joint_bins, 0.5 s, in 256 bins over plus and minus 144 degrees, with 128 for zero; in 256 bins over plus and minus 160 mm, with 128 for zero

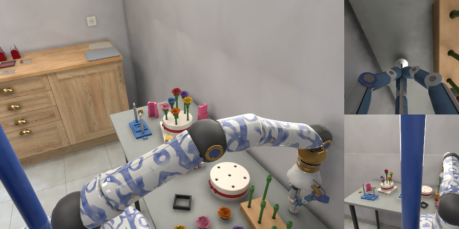R joints 11 60 1 50 -1 70 -140, 675 -113 57, 0 0 -100, -64 77 0, 1, tips 0 -9 147, 7 4 147, -8 4 147. Torso joints 536. Base. Camera 115 -429 735, 35 77 -53, 90 -44 -5

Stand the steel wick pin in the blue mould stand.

128 126 128 128 128 130 128 1 128 129 127 127 127 127 129 128 127 128 128 128 128
